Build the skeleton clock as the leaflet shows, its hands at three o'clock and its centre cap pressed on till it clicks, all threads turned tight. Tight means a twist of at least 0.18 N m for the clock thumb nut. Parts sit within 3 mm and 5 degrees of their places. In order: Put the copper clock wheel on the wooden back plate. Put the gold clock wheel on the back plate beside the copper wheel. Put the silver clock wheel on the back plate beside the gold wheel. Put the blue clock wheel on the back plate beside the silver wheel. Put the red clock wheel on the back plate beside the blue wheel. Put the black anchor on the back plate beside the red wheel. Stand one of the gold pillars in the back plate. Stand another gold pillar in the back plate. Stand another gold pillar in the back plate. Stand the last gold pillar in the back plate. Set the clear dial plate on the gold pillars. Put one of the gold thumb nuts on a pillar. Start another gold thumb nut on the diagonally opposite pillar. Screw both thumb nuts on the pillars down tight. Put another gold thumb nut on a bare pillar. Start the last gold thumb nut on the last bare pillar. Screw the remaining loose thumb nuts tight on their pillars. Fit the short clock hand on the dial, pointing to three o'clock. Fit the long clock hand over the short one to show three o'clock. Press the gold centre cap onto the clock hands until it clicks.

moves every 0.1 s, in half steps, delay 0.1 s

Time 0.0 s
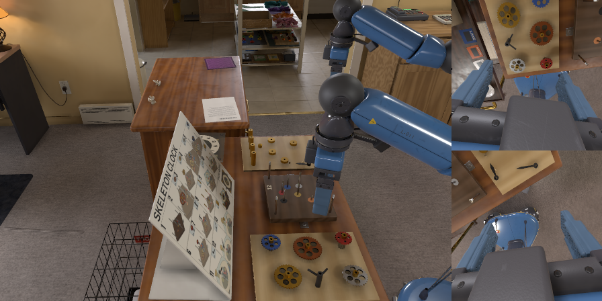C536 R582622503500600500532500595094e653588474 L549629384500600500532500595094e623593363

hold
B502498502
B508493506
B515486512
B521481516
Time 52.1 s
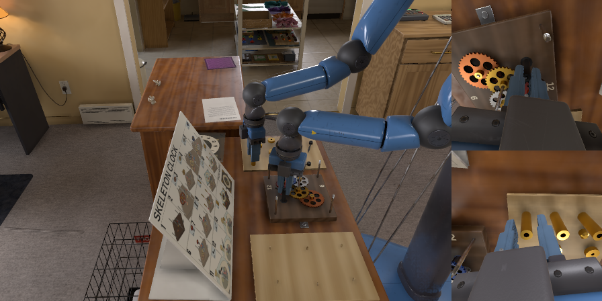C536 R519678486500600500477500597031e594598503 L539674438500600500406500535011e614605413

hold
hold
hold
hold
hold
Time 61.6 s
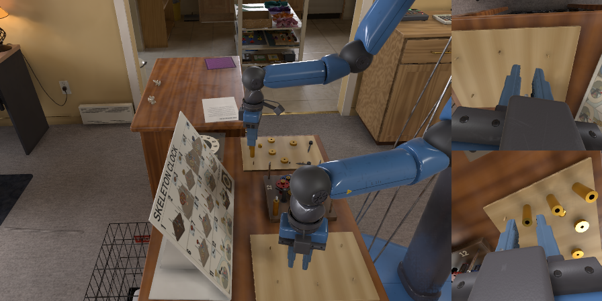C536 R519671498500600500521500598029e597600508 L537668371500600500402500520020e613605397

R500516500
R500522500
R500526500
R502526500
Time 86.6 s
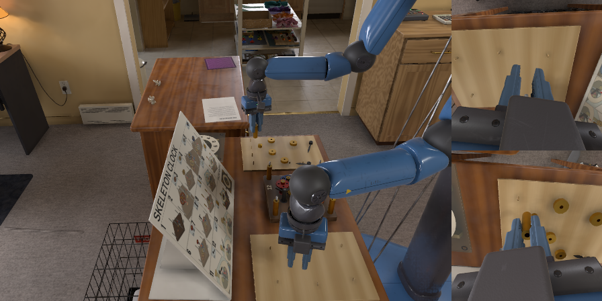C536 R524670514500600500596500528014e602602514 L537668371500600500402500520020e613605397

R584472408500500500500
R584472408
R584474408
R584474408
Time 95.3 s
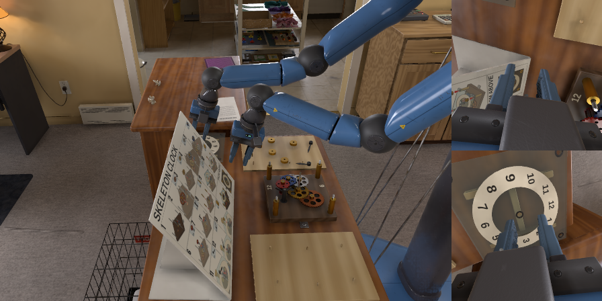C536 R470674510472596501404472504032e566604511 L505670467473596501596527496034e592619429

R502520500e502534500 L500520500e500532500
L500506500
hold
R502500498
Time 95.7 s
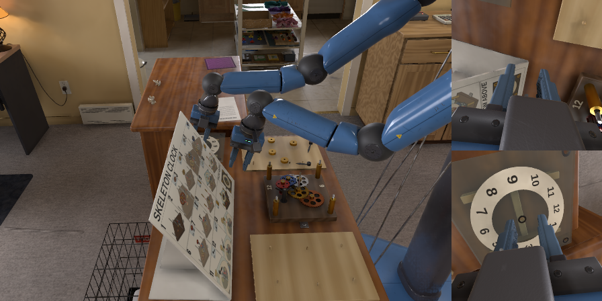C536 R470678510472596501404472504032e566611511 L505673467473596501596527496034e592626430

hold
R500500500
R500502500
R498512500500498500500
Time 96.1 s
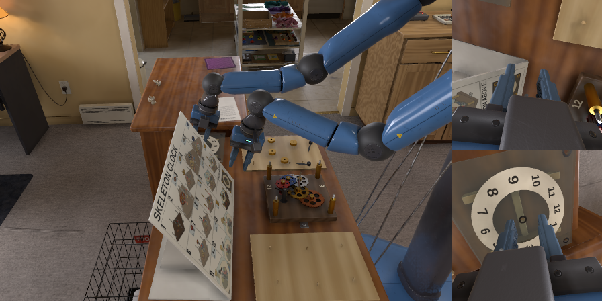C536 R471678510472596501404472504032e566611511 L505673467473596501596527496034e592626430

R498518500
R500516502
R502512500
R506506494
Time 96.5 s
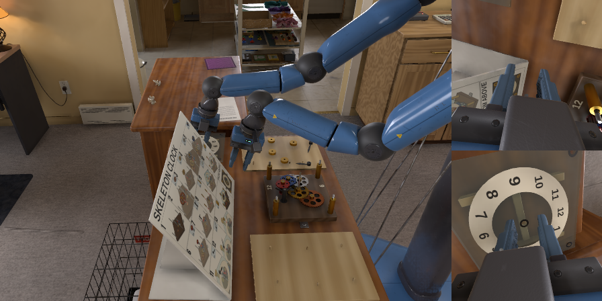C536 R470681510472596501404472503032e565610511 L505673467473596501596527496034e592626430

R515506489
R517506487
R519506485
R519506485
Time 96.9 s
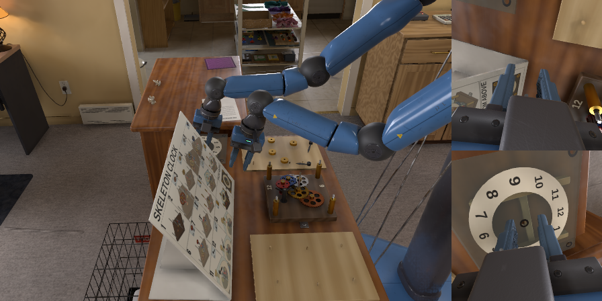C536 R473681508472596501404472503032e568613511 L505673467473596501596527496034e592626430

R519506487
R519506487 L500500500
R519506485
R519506485
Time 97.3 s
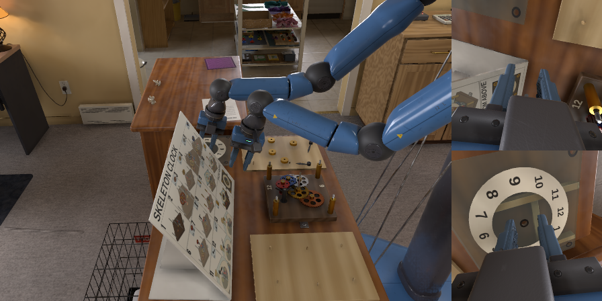C536 R477681505472596501404472503032e572617509 L505673467473596501596527496034e592626430

R517506487
R511506491500500498500
hold
hold
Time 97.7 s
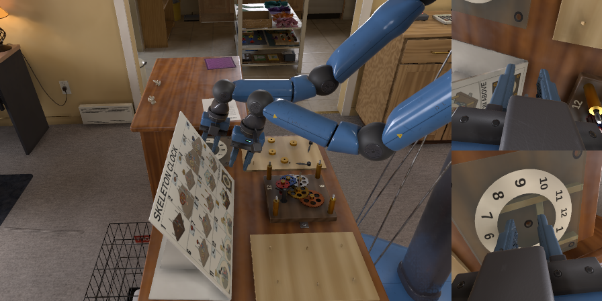C536 R479681503472596501404472503032e575619508 L505673467473596501596528496034e592626430

hold
hold
R504492498 L500482500
R506480502500500500497 L498464500500500502496
R506474521500500506500 L488450505500500504500
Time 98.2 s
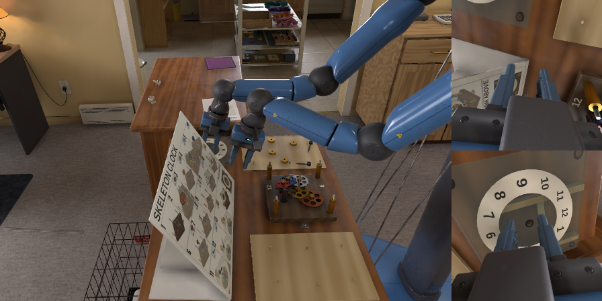C536 R480680503473596501404473503032e575620508 L505671467472596501596528496034e592626430

R516480545499500510491 L471452514499500508489
R526490572501500514500 L444486526501500514500
R533498589501500518494 L423530534500500520493
R531502587501500518500 L423554534500500520500
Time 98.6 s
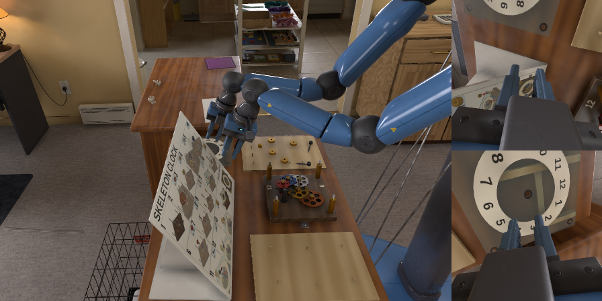C536 R484676515464593501407464503018e583626512 L496665471464593501593536496018e588622432

R526504574501500516500 L436560527501500518500
R516512547501500510500 L463554515501500512500
R508518521 L485542507
R504512506 L496522502
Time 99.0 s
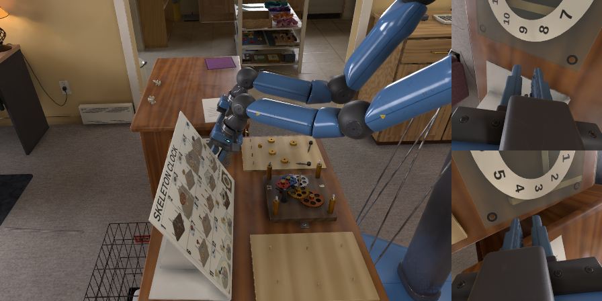C536 R489678529455589501411455502017e594632518 L484678476455589501589545496018e580614437

L500506500
hold
hold
R500498500500500502500
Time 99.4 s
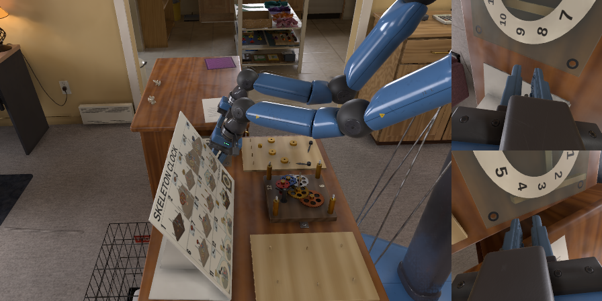C536 R489679529455589502411455502017e595633518 L484679476455589501589545496018e580613437

hold
hold
R502506506
R503512510 L500502500
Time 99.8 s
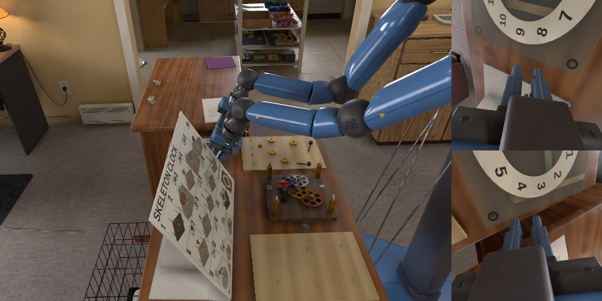C536 R489679529454589502411454502017e595633518 L484679476455589501589545496018e580613437

R503516508 L500512502
R502520504 L500522502
R500520500 L502526502
R500518496 L502522504
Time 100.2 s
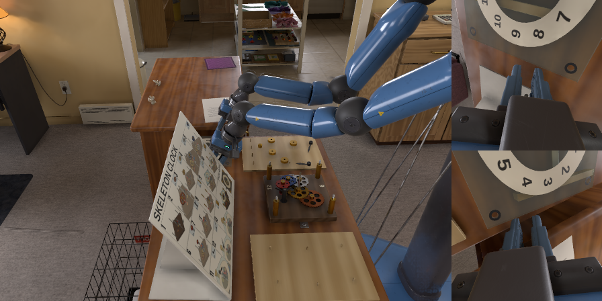C536 R490683531455589502411454502017e595633519 L484683476455589501589545497018e579612438

R501510492 L499512508
R501502490 L501504510
R499498490 L501500510
R499500486 L503498514
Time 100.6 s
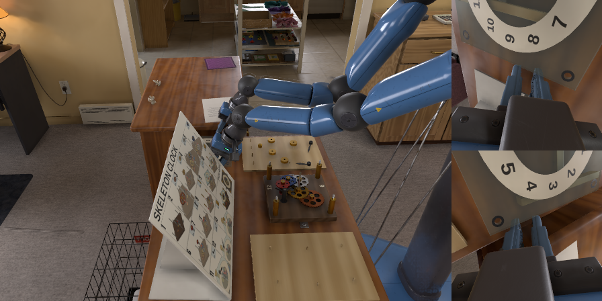C536 R489685530454589502411454503017e596633518 L484685477455589501589545497018e577609439

R499502484498500500500 L501498516
hold
hold
R499490484 L503490516
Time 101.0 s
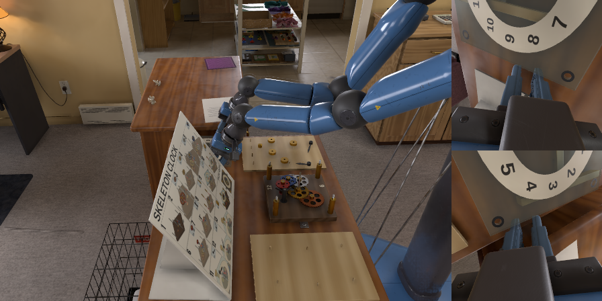C536 R489685530454589504411454503017e595633518 L484685477455589500589545496018e577608440

R499482484 L503480516
R499476484 L503472516
R499476484 L503470516
R499484484
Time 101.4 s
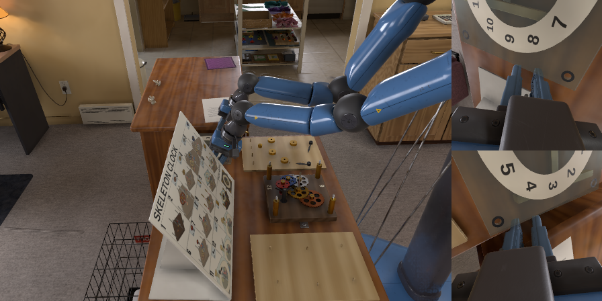C536 R490682530455589504411455503017e596633518 L484682477455589500589545496018e578610439

L503490516
hold
hold
hold
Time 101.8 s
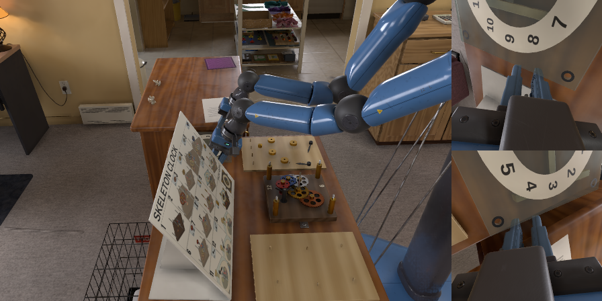C536 R490681530455589504411455503017e595633518 L484681477455589500589545496018e578611439

hold
R510486481 L513484513
R524476476 L528474506
R545468465496496500500 L548464498
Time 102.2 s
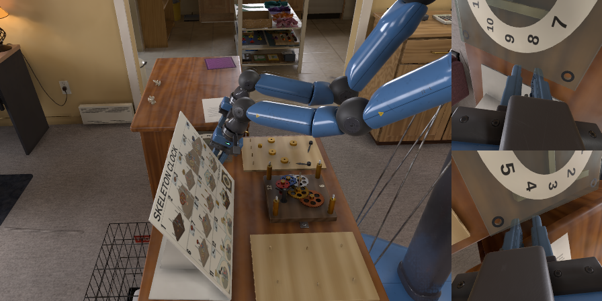C536 R491679530455589504411455503017e596633518 L485680477455589499589545496018e580612438

R561462459 L567458489506500502500
R574460454 L580456484506498502500
R578456452496496502500 L584454483
R578456452 L586454483
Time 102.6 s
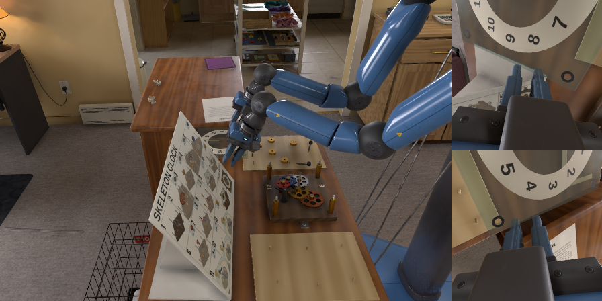C536 R505671524455589504411455502017e607638515 L500672471454589499589546498018e593626432

R578458452496496500500 L586454483504500498500
R576460448 L584456479
R577462442496496500500 L582460474504500500500
R576468434494494500500 L581468464504498500500
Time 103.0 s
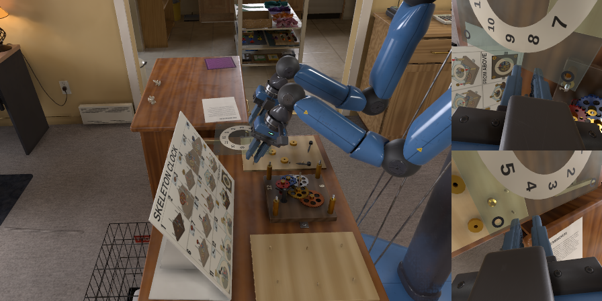C536 R522662516455589503411455501017e621641513 L518662463454589499589546499018e607635424

R572476426 L578474456
R565486419 L570482449
R559492412496496500500 L565490443504500500500
R558496408496494502500 L563496439
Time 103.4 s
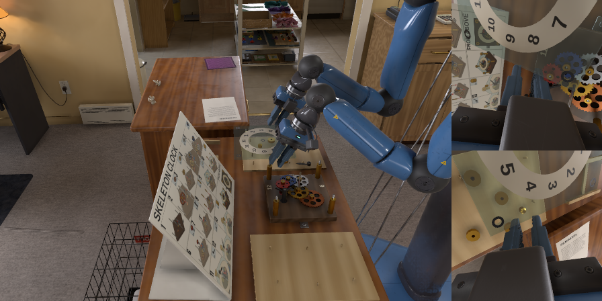C536 R538658502455589503411455500017e633642513 L534658449454589498589546500018e621640415

R556498406 L561498437504500500500
R556500406494496500500 L561496437
R556498406494494500500 L559496437504498500500
R554498408 L557498438
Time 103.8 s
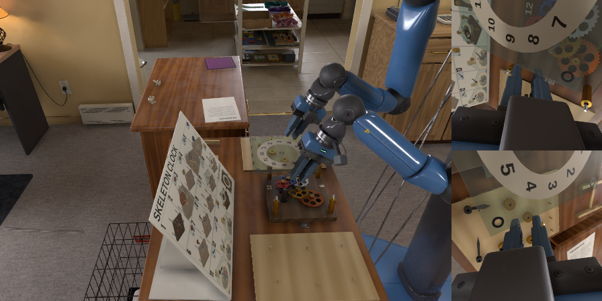C536 R550658485455589502411455498018e640642515 L547658432454589497589546501018e637642406

R549498412 L555500442
R536506431 L541506461
R520514453 L523512484
R508510471 L510510501504500498500
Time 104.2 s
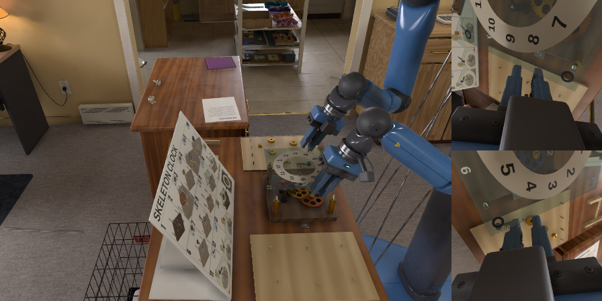C536 R559660472455589502411455497018e640642517 L557660419454589497589546502017e653641401

hold
R499498484494496502500
R499496484
hold
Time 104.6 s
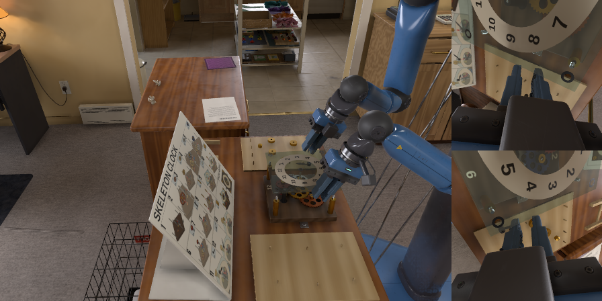C536 R560661471455589502411455497018e641642518 L558661418455589496589545502018e655641401

hold
hold
hold
R497496484494496502500 L501498514
R497498484 L501500514
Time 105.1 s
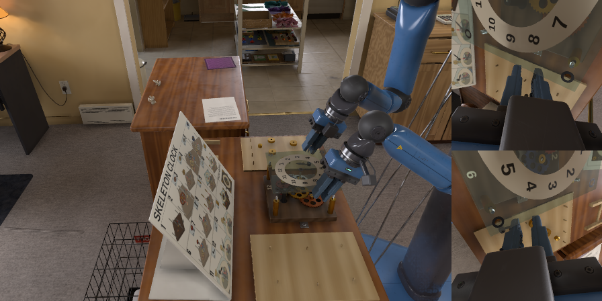C536 R560661471455589501411455497018e641642518 L558661418455589496589545502018e655641401

R499502484 L501502514
R499506484 L501506514
R499508484 L501510514
R499510486 L501512514
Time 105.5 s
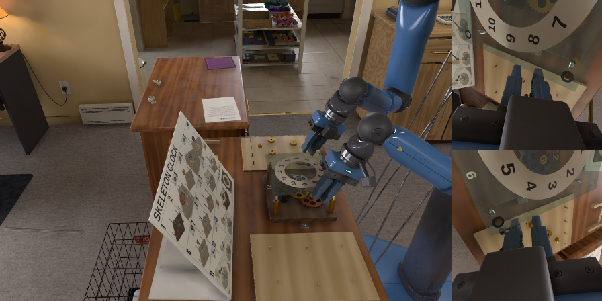C536 R560663471455589501411455496018e641642518 L558663418455589496589545502018e655641400

R499512486 L501514514
R499514484 L501514514
R499514484 L501514514
R499512484 L501514514
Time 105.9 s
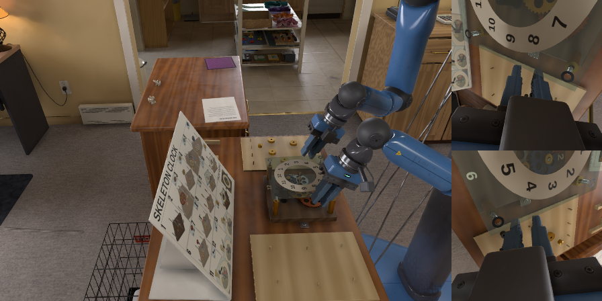C536 R560666471455589501411455496018e643642519 L558666418455589496589545502018e657640400

R499510484 L501512514
R499506484 L501506514
hold
hold
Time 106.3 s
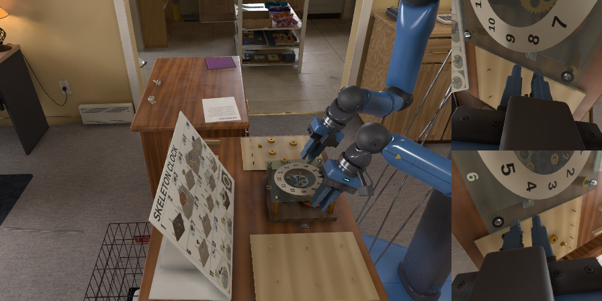C536 R560669471455589501411455496018e643642520 L558669418455589496589545502018e658640400

hold
L501498514
R499496484 L501500514
R499500484 L499502514
R499502484 L499502514
R499504484 L501504514
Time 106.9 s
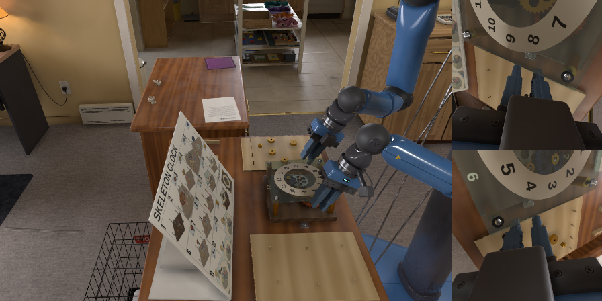C536 R560669471455589501411455496018e644642520 L558670418455589496589545502018e658640400

R499504484 L501504514
L501502514
hold
R499498484
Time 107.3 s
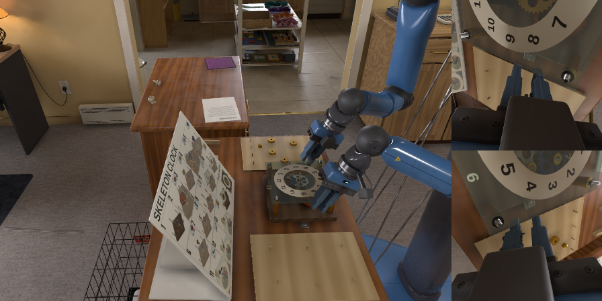C536 R560671471455589501411455496018e644641521 L558671418455589496589545502018e659640400

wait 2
R501498490 L501498510
R500498496 L500498504
R500496500 L500498498
R500496506 L500498494
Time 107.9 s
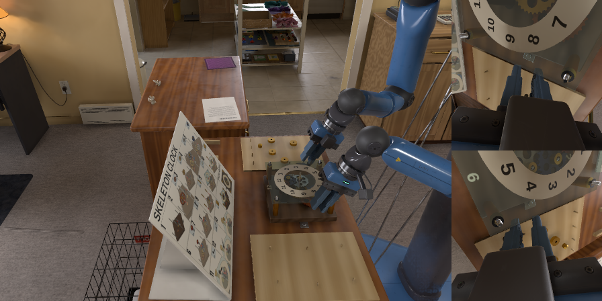C536 R560671471454589500411454497017e645641521 L558671418455589497589545502018e659640400

L502498494
R500500502
hold
hold
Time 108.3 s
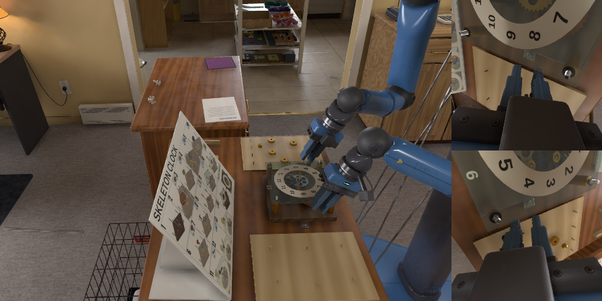C536 R560670472454589498411454496017e645641521 L558671417455589499589545503018e659640400

R500496500 L500494500
R500482500e498484500 L500482500e502484500
R500466500e500466500 L500466500e502466500
R500454500e498458500 L500454500e500458500
R502452500e498460498 L500452500e498460500
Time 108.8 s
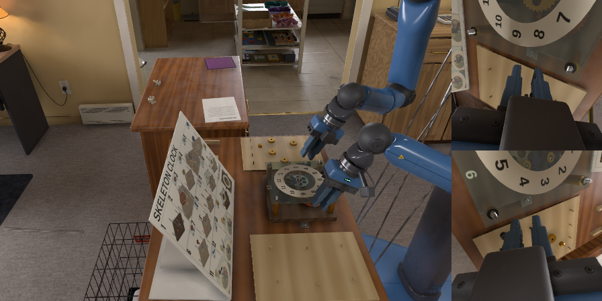C536 R559666472454589498411454496017e645638521 L558666417455589499589545503018e659636400

R500452500e498460498 L500454500e500460500
R500458500e498460498 L500458500e502460500
R500462500e500460500 L500462500e502460500
R500470500e502460502 L500470500e504460498
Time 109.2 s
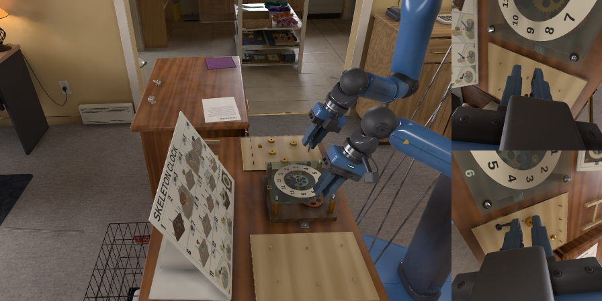C536 R560656472454589498411454497017e645629521 L558656417455589499589545503018e659627400

R500484500e502470502 L500484500e506470498
hold
hold
hold
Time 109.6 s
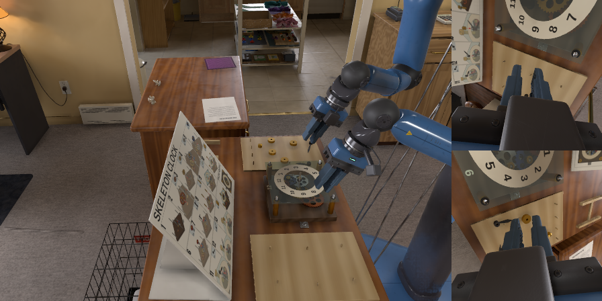C536 R560652472455589498411454496017e645622521 L558652417455589499589545503018e660621400

hold
R498504506500512496500 L503504482500490496500
R493510513501526492506 L509512461501478490500
R484520523497548486500 L514524431504460480500
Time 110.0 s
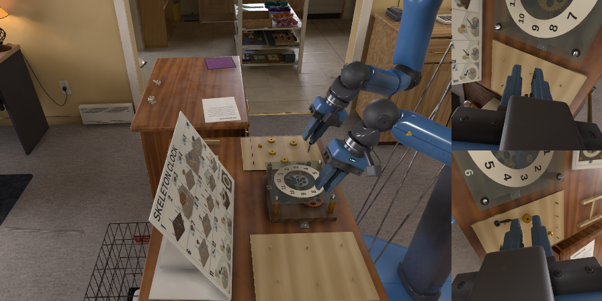C536 R559652472456590500410456500017e645623521 L558652415456590497590544506018e659621401

R479530532494570479512 L520534403508444473500
R475536536492584475500 L523540387513436469500
R473538536488590475518 L523542383515432469500
R473538534482592478500 L523538389518434471500
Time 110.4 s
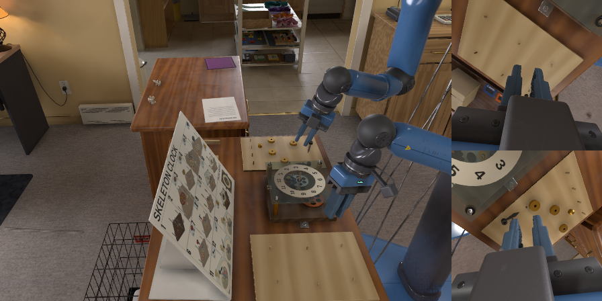C536 R555659479473595514416470546027e635624513 L563660396476597490587526543018e654622406

R473540532477590482505 L522534401520438476500
R476544528477582486500 L518524427513454483500
R478548522481572490500 L512514455509472489500
R483550517486552497500 L506506480504486494500
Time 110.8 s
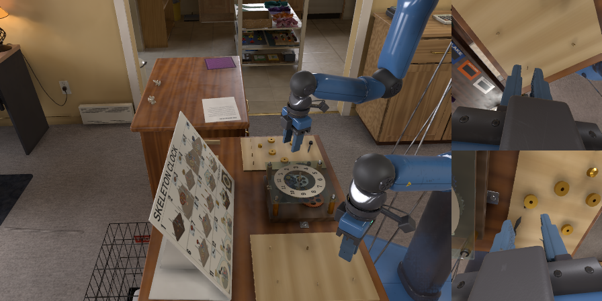C536 R549668486497600508462491592040e625623509 L567667375497600498562503578018e641623406

R489548511490534499500 L500500494
R496538506494518500500
R498526502498506502503
R500512500
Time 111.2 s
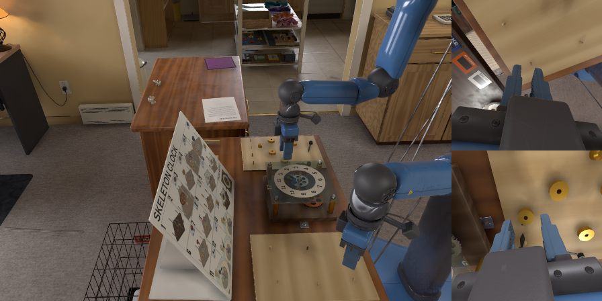C536 R546679489501600500491500600040e623623510 L567668372500600500557500582018e639624405

hold
hold
R500500500
hold
hold
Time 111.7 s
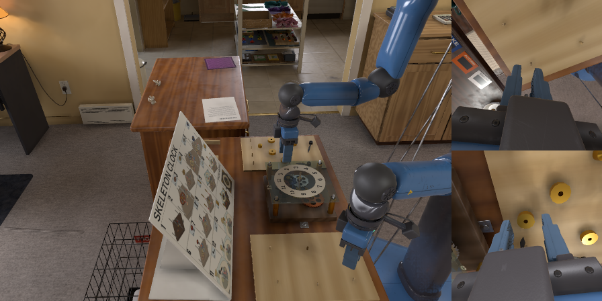C536 R546681489500600500491500600043e623623510 L567668372500600500557500582018e639624405

hold
hold
hold
L500500502
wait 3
R500508498500496500500
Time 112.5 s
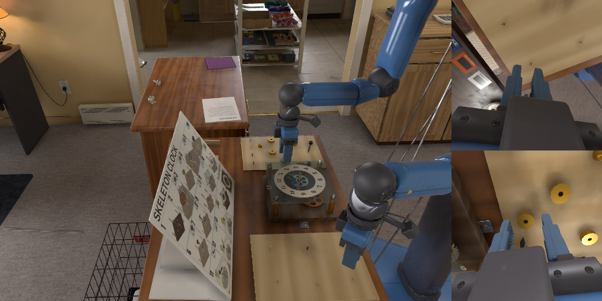C536 R546680489500600500491500600043e623623510 L567668372500600500557500582018e639624405

R500518498500490500500
R500520500500488498500
R498518500500490500500
hold
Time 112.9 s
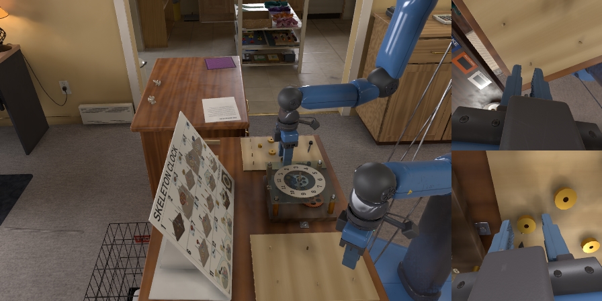C536 R546684488501600500484500599043e623623510 L567668372500600500557500582018e639624405

R502502500500498500500
hold
R500500500500500500460
R500500500500500500460
R500500500500500500460
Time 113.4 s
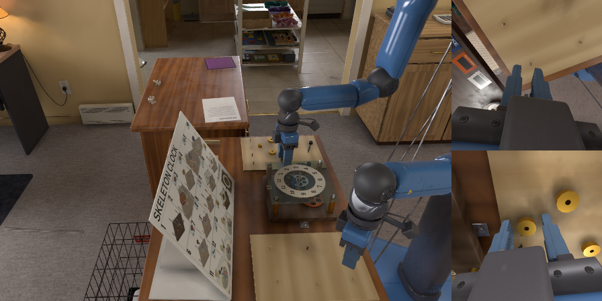C536 R546685488500600500483500598043e623623510 L567668372500600500557500582018e639624405

hold
R500498500500500500471
hold
hold
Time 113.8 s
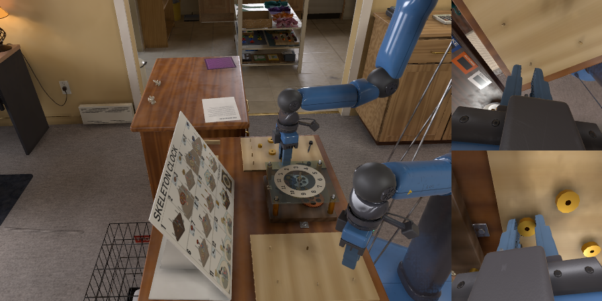C536 R546685488500600500483500598026e623623510 L567668372500600500557500582018e639624405

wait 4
R500484498
R498464496
R495436484
R491416463500502500500
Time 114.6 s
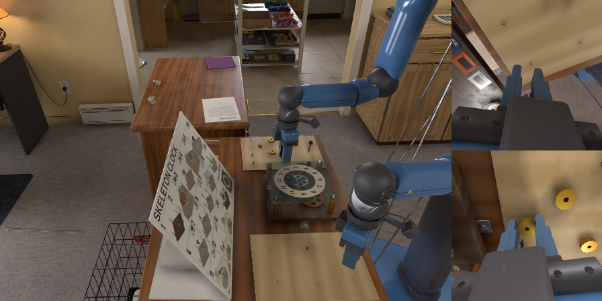C536 R546681488500600500483500598026e623623509 L567668372500600500557500582018e639624405

R481426432500504500500
R475448406500504498500
R471466391500504498500 L498500498
R469476385
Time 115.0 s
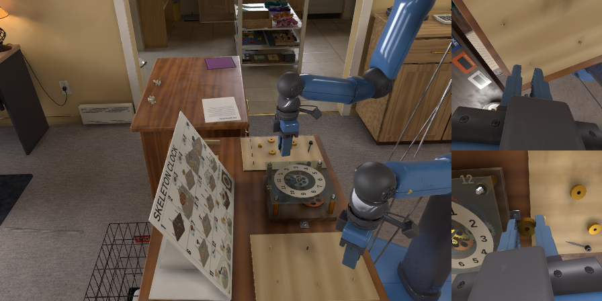C536 R542666474500600501485500599026e615621504 L567668372500600500557500582018e639624405

R469478385498504500500 L500500500
R469478387
R469480385498504502500
R471482387500504502500
